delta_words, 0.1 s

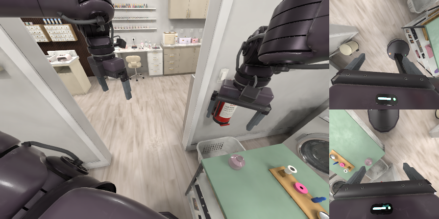R 206 258 246, 0 100 0, -88 0 47, 110. L -182 222 354, 0 100 0, 88 0 -47, 110. Base. Camera 1533, 0 66 75, 100 0 0

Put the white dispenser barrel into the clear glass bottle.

R right 11 down 6 near 1 cw 3 close 40 L left 1 tipaway 0 B500500500
